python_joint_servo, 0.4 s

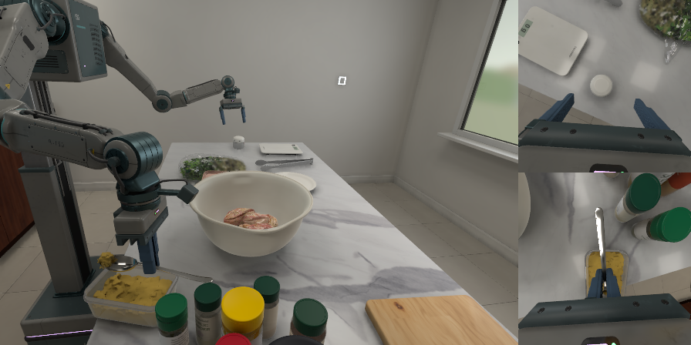R joints 13 60 59 54 -81 -15, 462 -794 99, 5 -10 -99, -19 -98 9, 6. L joints 37 13 72 33 -101 110, 707 283 140, 15 -36 -92, -95 -32 -3, 110. Torso joints 939. Camera 574 -1234 462, 17 91 -38, 98 -17 5
right.servo_j([0.225, 1.044, 1.023, 0.939, -1.412, -0.270])
right.gripper.move(0.006)
left.servo_j([0.649, 0.224, 1.250, 0.581, -1.758, 1.923])
left.gripper.move(0.110)
torso.move(0.939)

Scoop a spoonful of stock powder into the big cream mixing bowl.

right.servo_j([0.033, 1.140, 1.139, 1.126, -1.131, -0.173])
right.gripper.move(0.000)
left.servo_j([0.648, 0.225, 1.255, 0.582, -1.759, 1.924])
